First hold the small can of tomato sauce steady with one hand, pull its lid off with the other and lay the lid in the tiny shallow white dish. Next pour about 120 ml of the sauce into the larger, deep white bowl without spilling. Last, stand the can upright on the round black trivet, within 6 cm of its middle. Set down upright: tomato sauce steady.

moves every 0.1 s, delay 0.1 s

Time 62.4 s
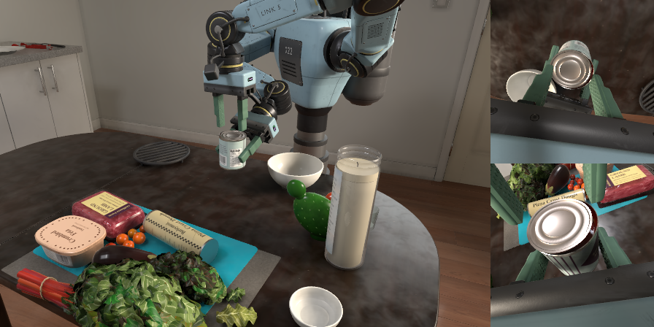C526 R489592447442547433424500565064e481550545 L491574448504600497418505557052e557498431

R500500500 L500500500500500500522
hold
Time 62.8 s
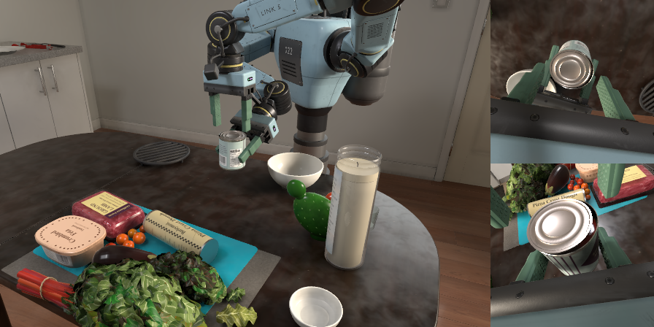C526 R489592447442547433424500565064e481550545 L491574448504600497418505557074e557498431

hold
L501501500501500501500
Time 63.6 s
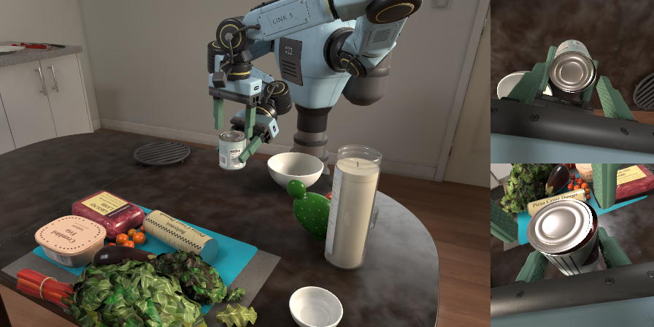C526 R489592447442547433424500565064e481550545 L491578448495600503418495557074e562502428

hold
hold
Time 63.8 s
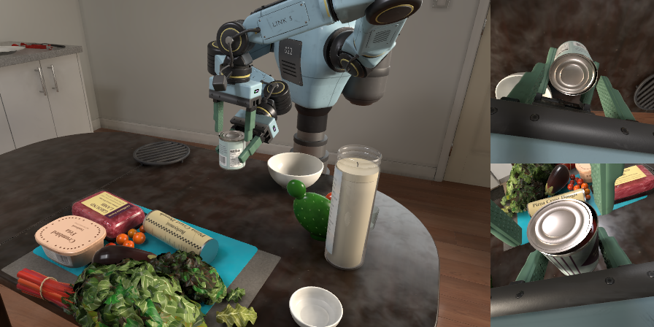C526 R489592447442547433424500565064e481550545 L491579448496600503418495557074e562502428

L500500500500500500492
hold
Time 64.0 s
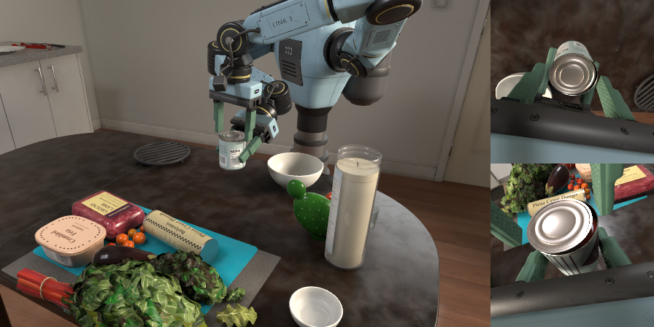C526 R489592447442547433424500565064e481550545 L491579448496600503418495557074e562502427

hold
hold
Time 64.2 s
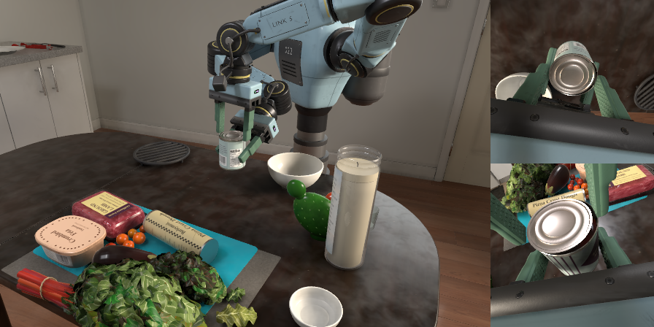C526 R489592447442547433424500565064e481550545 L491579448496600503418495557066e562502428

hold
L500501500
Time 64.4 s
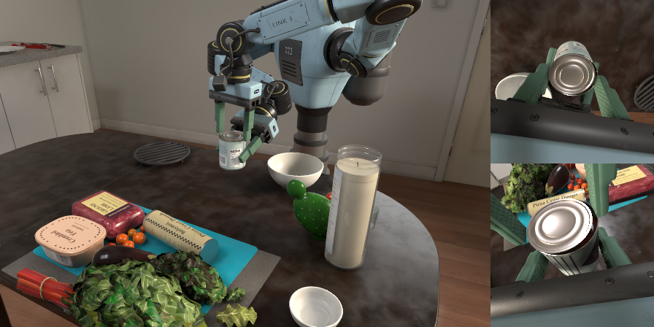C526 R489592447442547433424500565064e481550545 L491579448496600503418495557066e562502428

L500502500
L500502500
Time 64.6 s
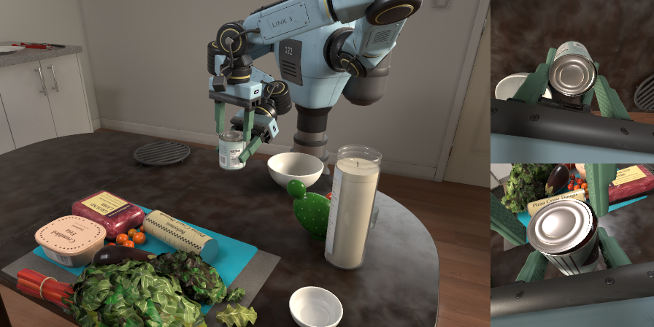C526 R489592447442547433424500565064e481550545 L491579448496600503418495557066e562502427

L500502500
hold
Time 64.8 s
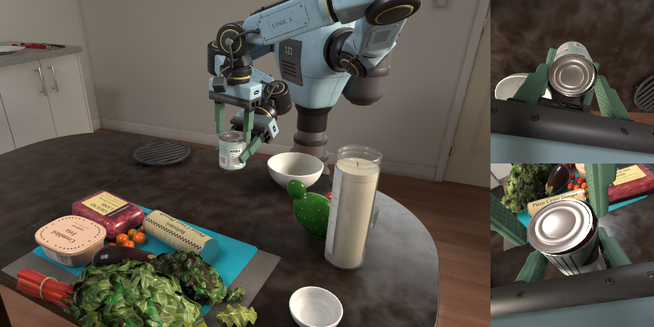C526 R489592447442547433424500565064e481550545 L491579448496600503418495557066e562502427

hold
L501501500500500500486
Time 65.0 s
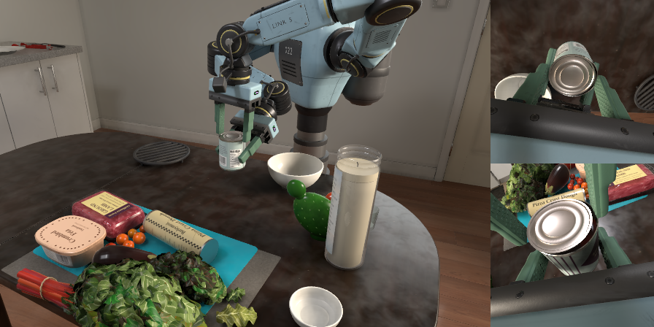C526 R489592447443547433424500565064e481550545 L491579448495600503418495557066e562502427

hold
hold
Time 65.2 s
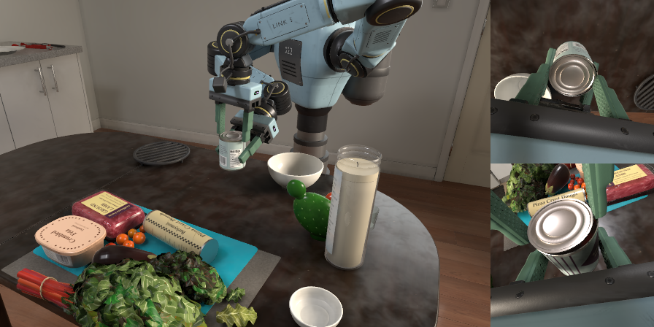C526 R489592447443547433424500565064e481550545 L491579448495600503418494557062e562502427

L500502500
hold
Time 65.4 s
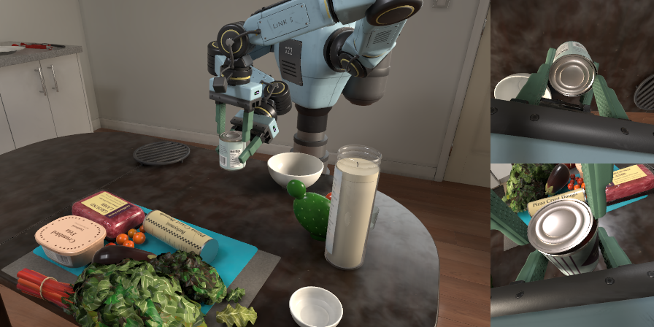C526 R489592447442547433424500565064e481550545 L491579448495600503418494557061e562502427

hold
L501501500
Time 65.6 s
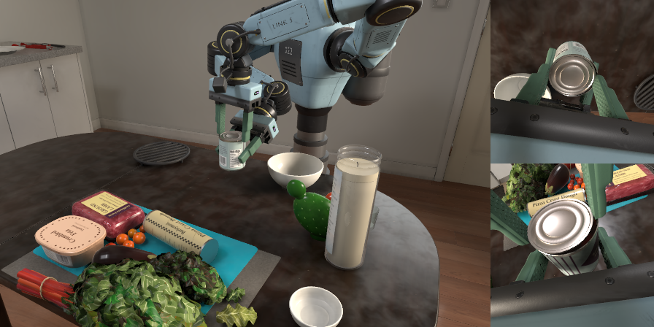C526 R489592447442547433424500565064e481550545 L491579448495600503418494557061e562502427

hold
hold
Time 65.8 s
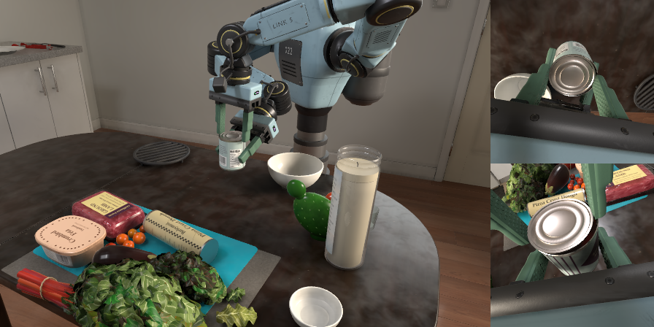C526 R489592447442547433424500565064e481550545 L491579448495600503418494557061e562502427

L501499500
L501495500
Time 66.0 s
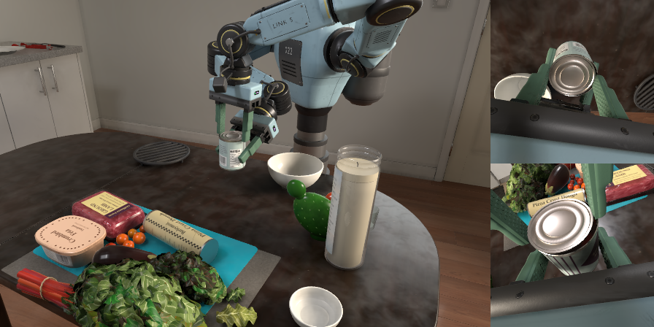C526 R489592447442547433424500565064e481550545 L491579448495600503418494557061e562502427

L500491499
L499487497
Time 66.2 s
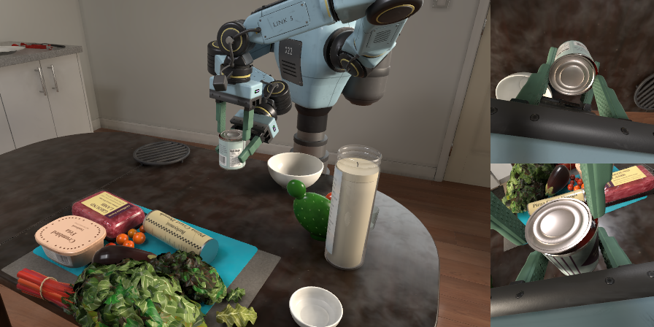C526 R489592447442547433424500565064e481550545 L492578448495600503418495557061e563502427

L500486491499500499500
L501487485498500498500
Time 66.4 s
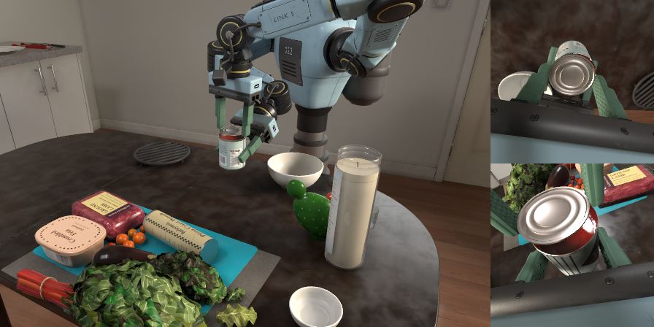C526 R489592447442547433424500565064e481550545 L491574446496600502418495557061e564501428

L501488482498500497500
L501488482499500497500
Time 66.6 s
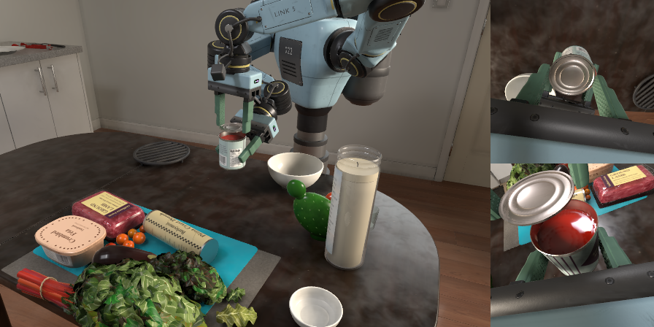C526 R489592447442547433424500565064e481550545 L492572443497600501418497557061e564500428

L500490486499500498500
L500493490
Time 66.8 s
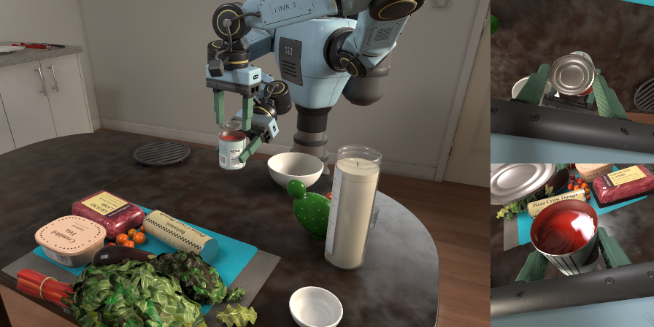C526 R489592447442547433424500565064e481550545 L492569439499600501418499557061e564500428

L500497495
L500499498
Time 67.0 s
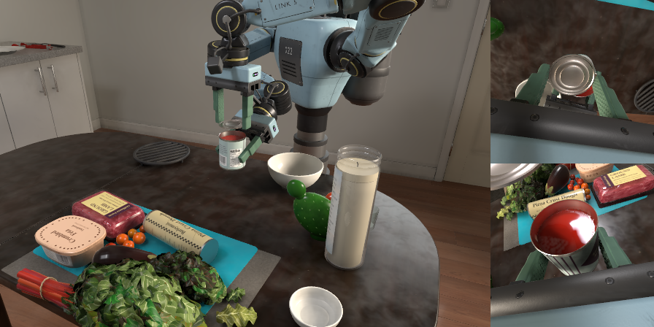C526 R489592447442547433424500565064e481550545 L492568437500600500418500557061e564500428

hold
hold
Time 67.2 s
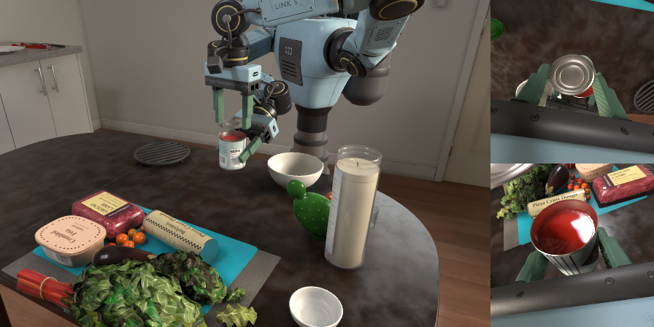C526 R489592447442547433424500565064e481550545 L492568437500600500418500557061e564500428

R501497503500499500500 L499503496499499500500
R503493506500497499500 L498507490499497500500
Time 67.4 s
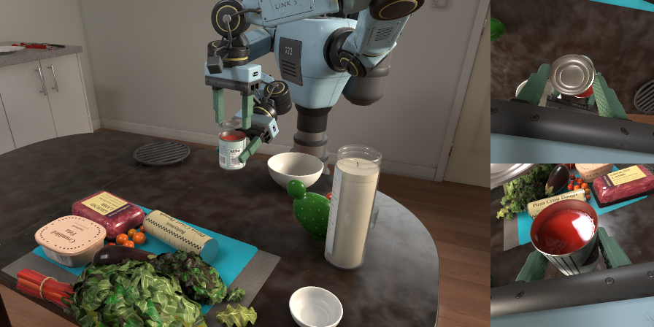C526 R489592447443547433424500565064e481550545 L492568437500600500418500557061e564500428

R504488510500494499500 L497513479499493501500
R506484514500492499500 L498518469498490502500
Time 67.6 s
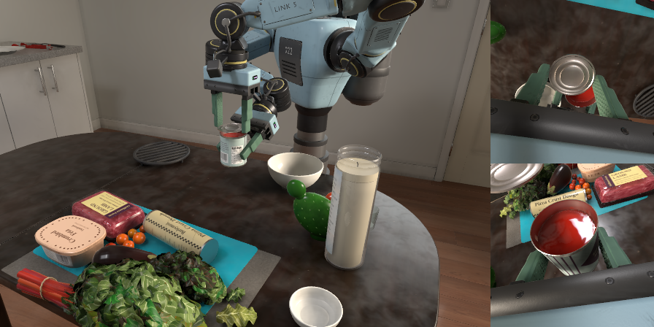C526 R490590449445548431422500563064e479550546 L491570434500600499416500554061e564500428

R509482517500489498500 L500521461497487501500
R512482518501486498500 L502521455496485501500
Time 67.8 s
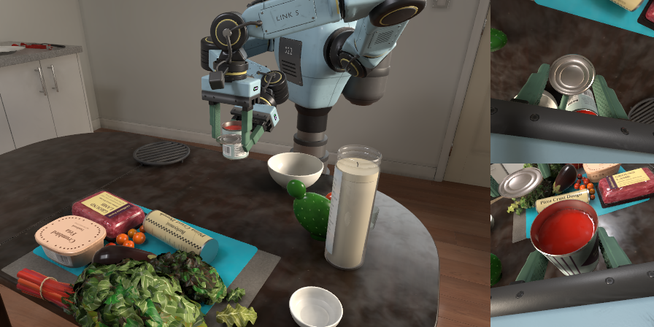C526 R493585453453549426416502555064e473546552 L491576424499600497410500544061e563504426

R513484518501484498500e478485523 L505520453496484502500
R515486518501482497500e480485523 L508519452496483502500
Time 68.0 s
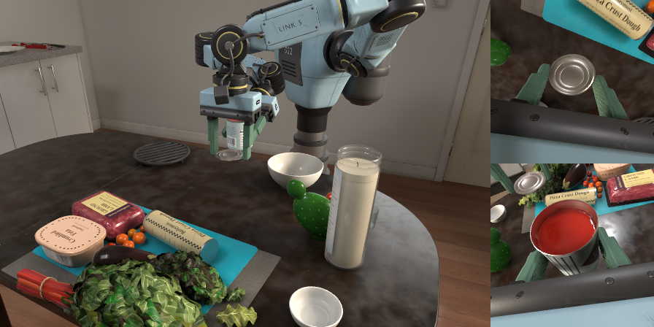C526 R495582456460550423412502547064e470545555 L491580416498600495406500535061e563505426

R517488518501482497500e482487523 L511518452496483501500
R517490517501482497500 L513516453495483500500
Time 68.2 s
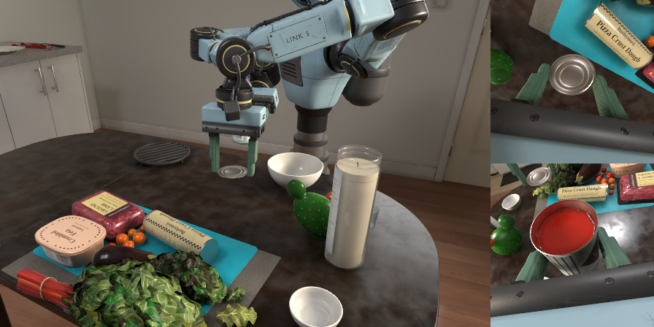C526 R499579461475551418405504531064e464540563 L494585402498600492402500520061e564509424

R519493515501482497500 L515515454495483500500
R520496514502482498500 L517515455495483501500
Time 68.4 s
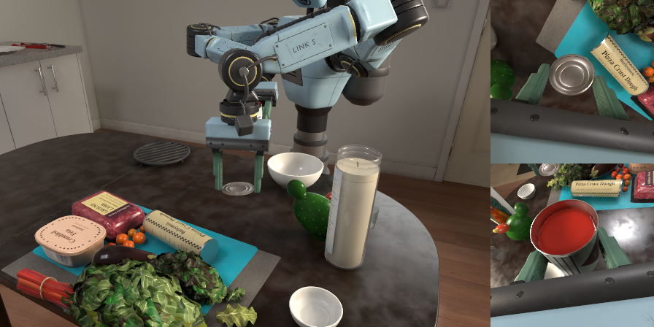C526 R502578464485552416403506521064e462539565 L496587395499599489400501510061e564510423

R521498514502482498500 L519513455495483500500
R522500514502482498500 L521513456496483500500
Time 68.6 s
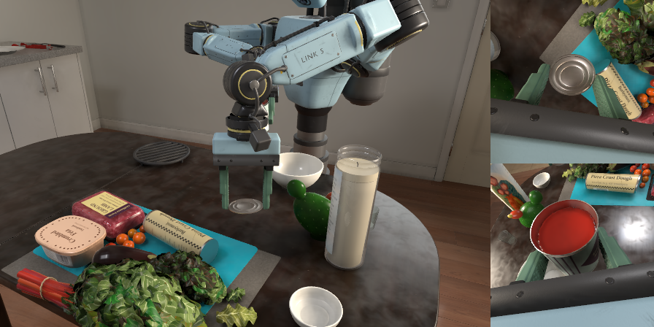C526 R507577467497553415401507508064e460538569 L500591385501599485400500496061e564513422

R524503514502482498500e496488509 L523512458496483500500
R526506513502483498500e498488505 L526512459495483499500
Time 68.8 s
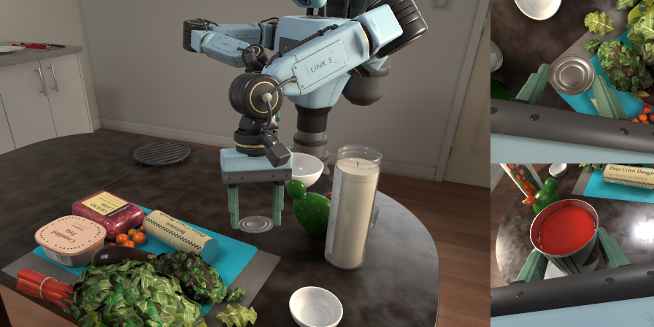C526 R512577470509555417401509494064e459536572 L504593375503598483401500483061e563516422

R530509513502482498500 L529512460495482498500
R532512512503483498500 L531511463496483499500
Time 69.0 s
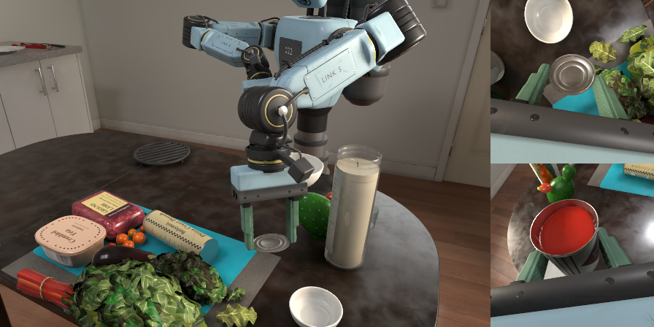C526 R520580473525556421403511477064e459533573 L512597364508598480406500466061e562520420

R535518511503484499500 L532510471497486499500
R537520511502486499500 L532508478497488499500
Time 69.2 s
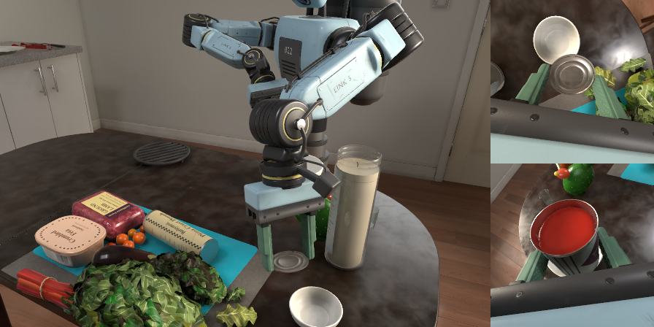C526 R528584476535557426407512466064e460532570 L519599357510597479410500456061e562523420

R532519509501490499500 L524506488498492499500
R524516506501494500500 L515504496499496499500
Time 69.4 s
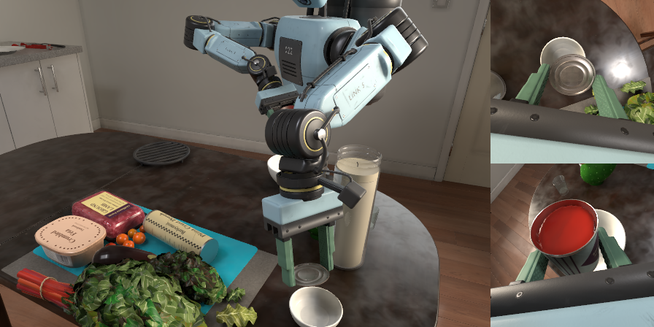C526 R535588478541558429410513459064e461535567 L525600354512597478413500450061e564524419

R516511503501496500500 L507501499
R510507502
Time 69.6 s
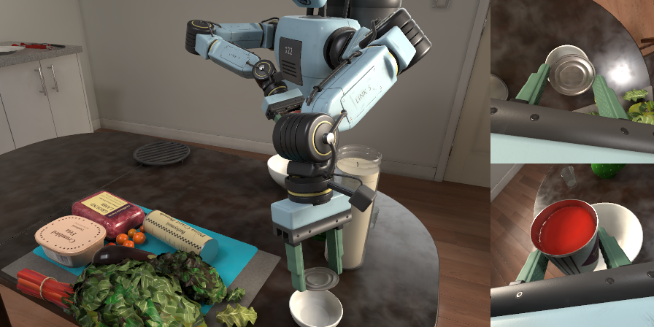C526 R539591478543558431411513456064e462538565 L526601353513597477414500449061e565524419

hold
hold
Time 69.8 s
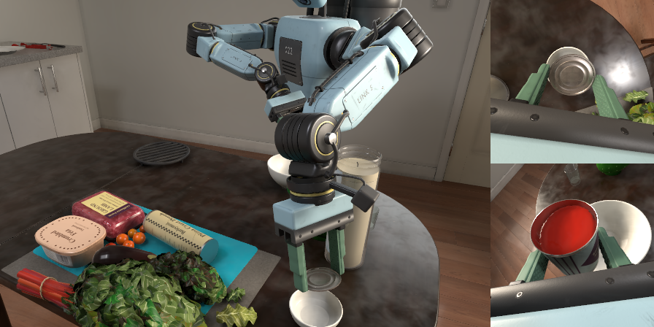C526 R541592479544558431411514456064e463538565 L526601353513597478414500449061e565524419

hold
hold
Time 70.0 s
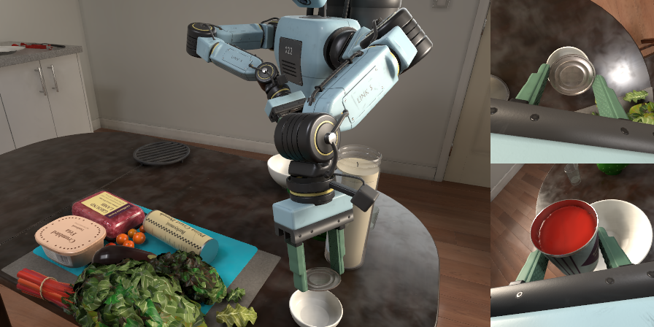C526 R540591479543558431411514456064e463539565 L526601353513597478414500449061e565524419

R500500500
hold
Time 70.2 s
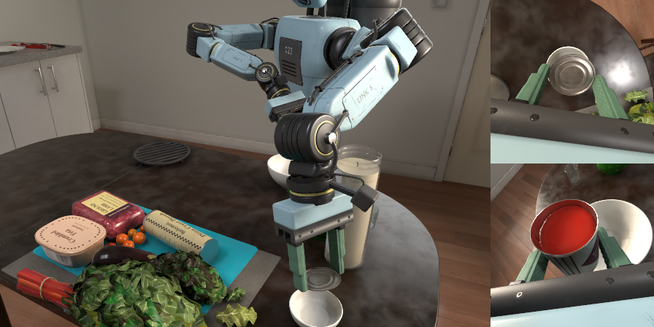C526 R540591479543558431411514456064e463539565 L526601353513597478414500449061e565524419

hold
R500499500
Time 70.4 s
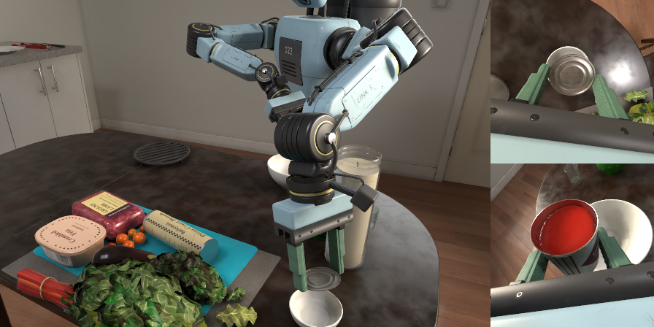C526 R540592479543558431411514456064e463539565 L526601353513597478414500449061e565524419

hold
hold
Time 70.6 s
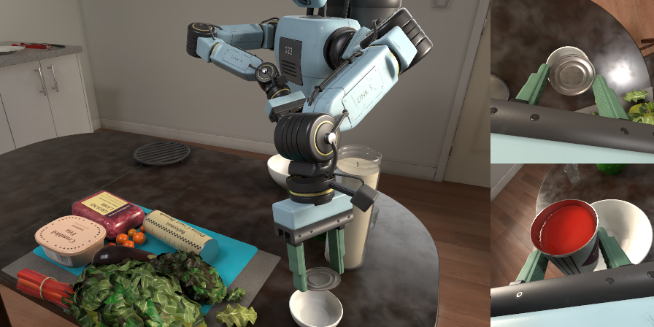C526 R540592478543558431411514456064e463539565 L526601353513597478414500449061e565524419

hold
hold
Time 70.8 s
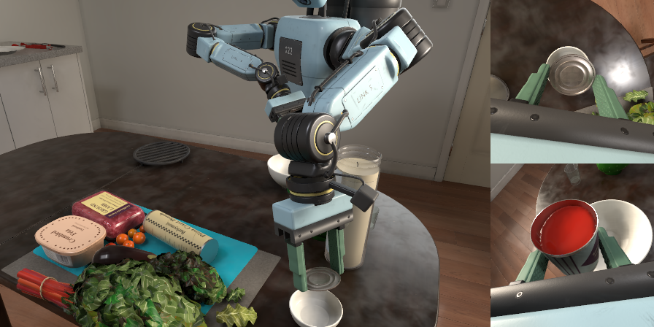C526 R540591478543558431411514456064e463539565 L526601353513597478414500449061e565524419

hold
hold
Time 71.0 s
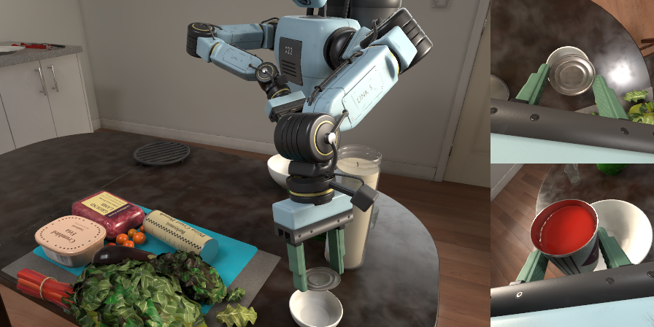C526 R540591478543558431411514456064e463539565 L526601353513597478414500449061e565524419

hold
hold
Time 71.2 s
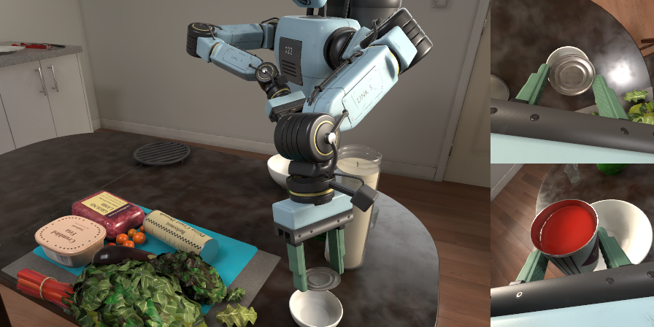C526 R540591478543558431411514456064e463539565 L526601353513597478414500449061e565524419

L500505501500499500500
L501510501
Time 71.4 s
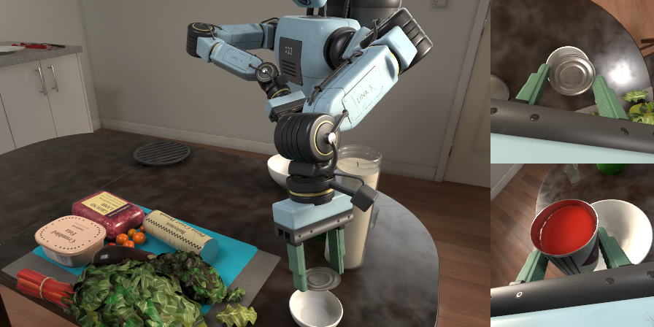C526 R540591478543558431411514456064e463539565 L526601353513597478414500449061e565524419

L500514501
L500517502
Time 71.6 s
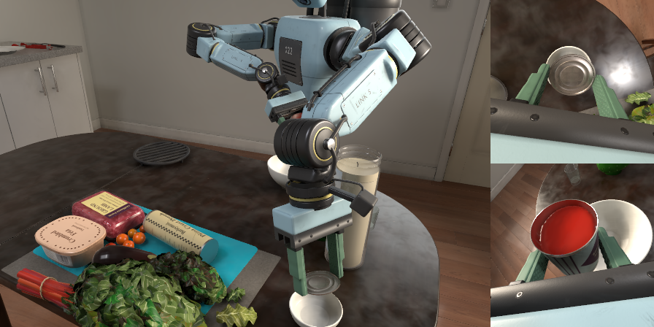C526 R540591478543558431411514456064e463539565 L527604354514597478414500448061e565525419

L500518502
L500518502
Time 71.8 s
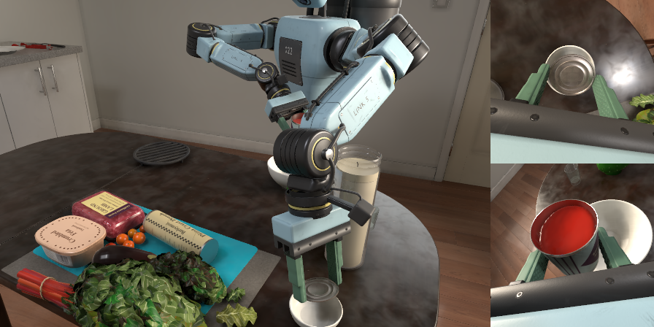C526 R540591478543558431411514456064e463539565 L527608354514597478414500448061e564526419

L500515501
L500511501e493501501
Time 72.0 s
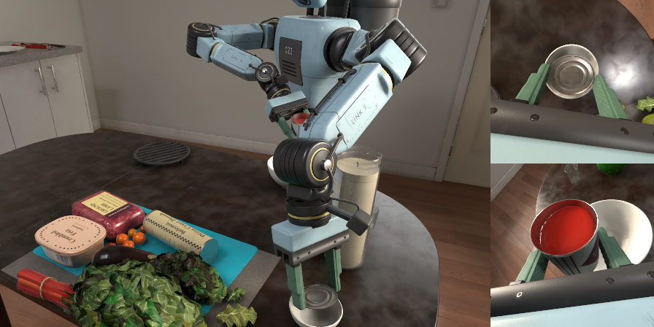C526 R540591478543558431411514456064e463539565 L527612354514596478414500448061e563529418

L500506501
L500501500500500500510
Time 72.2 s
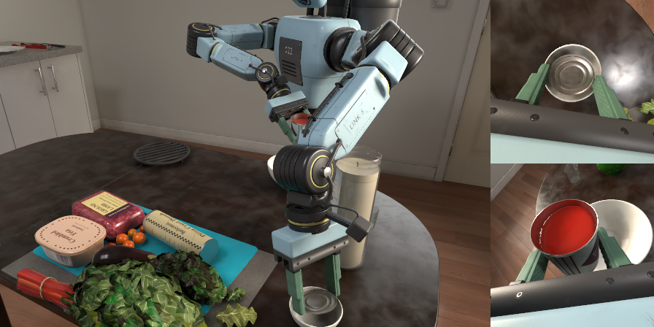C526 R540592478543558431411514456064e463539565 L527614354514596478414500448061e562529419

L501500500500499500507
hold
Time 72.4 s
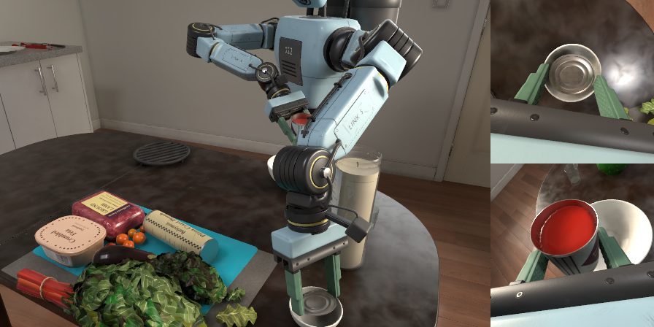C526 R540591478543558431411514456064e463539565 L527614354514596478414500448070e562529419

hold
hold
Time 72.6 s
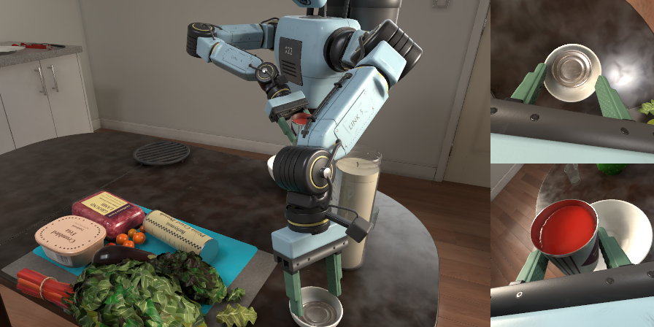C526 R540591478543558431411514456064e463539565 L527614354514596478415500448068e562529419

hold
R500500500 L500499500
